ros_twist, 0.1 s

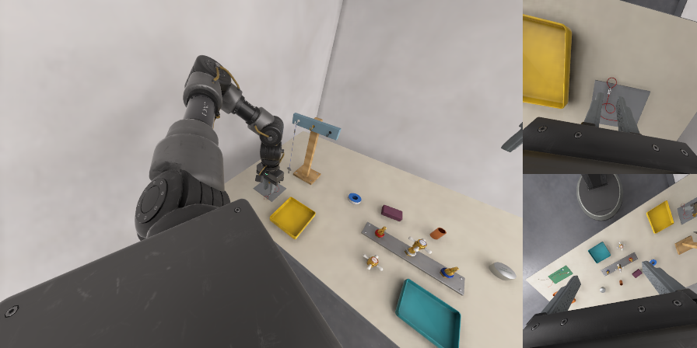R 457 17 512, 0 0 -100, 0 100 0, 110. L 379 509 51, 0 0 -100, -29 96 0, 24. Base. Camera 91 72 628, 36 63 -68, 87 -49 0

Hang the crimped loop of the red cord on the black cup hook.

right_twist: {linear: {x: 0.000, y: 0.000, z: 0.000}, angular: {x: 0.00, y: 0.00, z: 0.00}}
right_gripper: {position: 0.110}
left_twist: {linear: {x: -0.001, y: 0.003, z: -0.074}, angular: {x: 0.00, y: 0.00, z: 0.00}}
left_gripper: {position: 0.024}
cmd_vel: {linear: {x: 0.000, y: 0.000}, angular: {z: 0.00}}
